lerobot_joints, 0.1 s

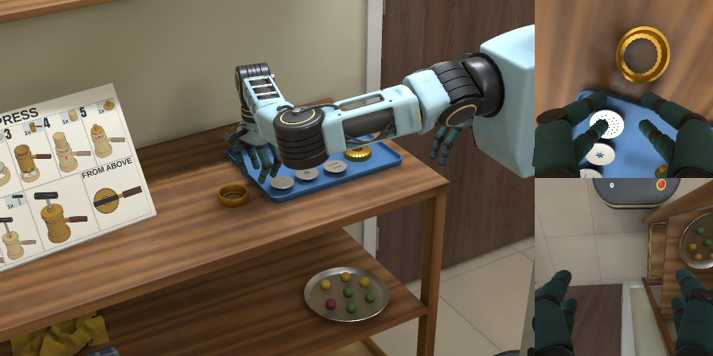R joints 22 9 -39 104 23 -115 -45, 406 -63 -25, 0 0 -100, 0 100 0, 112, tips 19 -66 131, 19 66 131, -19 66 131, -19 -66 131. L joints 30 80 -33 96 -99 88 33, 427 470 57, 0 0 -100, 93 36 0, 37, tips 19 27 131, 19 -27 131, -19 -26 131, -19 26 131. Torso joints 647. Base. Camera -991 1034 948, 79 -33 -51, -41 -91 -5
{"right_j1.pos": 22.4, "right_j2.pos": 8.6, "right_j3.pos": -39.1, "right_j4.pos": 104.0, "right_j5.pos": 22.5, "right_j6.pos": -115.1, "right_j7.pos": -44.9, "right_grip.pos": 100, "right_thumb_x.pos": 18.6, "right_thumb_y.pos": -65.8, "right_thumb_z.pos": 131.2, "right_index_x.pos": 18.6, "right_index_y.pos": 65.7, "right_index_z.pos": 131.2, "right_middle_x.pos": -18.6, "right_middle_y.pos": 65.7, "right_middle_z.pos": 131.2, "right_ring_x.pos": -18.6, "right_ring_y.pos": -65.7, "right_ring_z.pos": 131.2, "left_j1.pos": 30.4, "left_j2.pos": 80.0, "left_j3.pos": -33.5, "left_j4.pos": 96.4, "left_j5.pos": -99.0, "left_j6.pos": 88.2, "left_j7.pos": 32.6, "left_grip.pos": 33, "left_thumb_x.pos": 18.7, "left_thumb_y.pos": 26.6, "left_thumb_z.pos": 130.7, "left_index_x.pos": 18.6, "left_index_y.pos": -26.6, "left_index_z.pos": 131.1, "left_middle_x.pos": -18.6, "left_middle_y.pos": -26.3, "left_middle_z.pos": 131.1, "left_ring_x.pos": -18.6, "left_ring_y.pos": 26.0, "left_ring_z.pos": 131.1, "t1.pos": 646.8, "forward.pos": 0.0, "left.pos": 0.0, "turn_left.pos": 0.0}

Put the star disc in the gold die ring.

{"right_j1.pos": 22.4, "right_j2.pos": 8.6, "right_j3.pos": -39.1, "right_j4.pos": 104.0, "right_j5.pos": 22.5, "right_j6.pos": -115.1, "right_j7.pos": -45.0, "right_grip.pos": 100, "right_thumb_x.pos": 18.6, "right_thumb_y.pos": -65.8, "right_thumb_z.pos": 131.2, "right_index_x.pos": 18.6, "right_index_y.pos": 65.7, "right_index_z.pos": 131.2, "right_middle_x.pos": -18.6, "right_middle_y.pos": 65.7, "right_middle_z.pos": 131.2, "right_ring_x.pos": -18.6, "right_ring_y.pos": -65.7, "right_ring_z.pos": 131.2, "left_j1.pos": 31.0, "left_j2.pos": 79.5, "left_j3.pos": -33.4, "left_j4.pos": 98.5, "left_j5.pos": -99.3, "left_j6.pos": 89.4, "left_j7.pos": 36.0, "left_grip.pos": 49, "left_thumb_x.pos": 18.1, "left_thumb_y.pos": 35.6, "left_thumb_z.pos": 130.7, "left_index_x.pos": 18.6, "left_index_y.pos": -35.6, "left_index_z.pos": 131.1, "left_middle_x.pos": -18.6, "left_middle_y.pos": -36.4, "left_middle_z.pos": 131.1, "left_ring_x.pos": -18.6, "left_ring_y.pos": 36.0, "left_ring_z.pos": 131.1, "t1.pos": 646.8, "forward.pos": 0.0, "left.pos": 0.1, "turn_left.pos": 0.0}
